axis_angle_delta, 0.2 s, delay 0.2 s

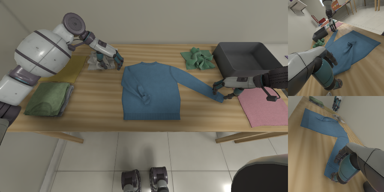R 489 -513 814, 0 0 -100, 68 74 0, 40, tips 22 28 154, 30 88 155, 6 88 154. L 700 134 905, 0 1 -100, 10 100 1, 57, tips 22 -19 153, 30 -97 154, 5 -96 155. Base. Head -6 60. Camera 199 -8 1382, 50 -5 -86, -11 -99 0

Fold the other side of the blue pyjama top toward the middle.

right position: 0.0 0.0 -0.5; rotation: -0.21 -0.73 -0.65 0.3; gripper: 4.0; thumb: 0.0 0.0 0.0; index: 0.0 0.0 0.0; middle: 0.0 0.0 0.0
left position: 0.0 0.0 -0.1; gripper: 5.7; thumb: 0.0 0.0 0.0
base: 0.0 0.0 0.0
